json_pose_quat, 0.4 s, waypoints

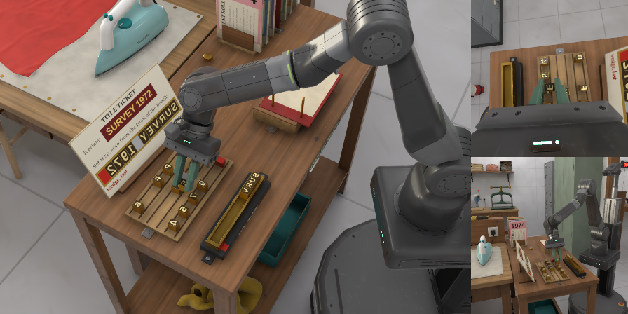R 641 21 90, 25 47 -85, 86 -52 -3, 20. Base. Camera 533 725 1124, -1 -60 -80, -100 2 -1
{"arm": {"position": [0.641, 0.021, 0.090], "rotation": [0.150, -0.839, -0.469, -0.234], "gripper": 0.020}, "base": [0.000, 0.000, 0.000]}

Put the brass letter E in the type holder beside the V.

{"arm": {"position": [0.553, 0.034, 0.087], "rotation": [0.138, -0.836, -0.475, -0.237], "gripper": 0.012}}
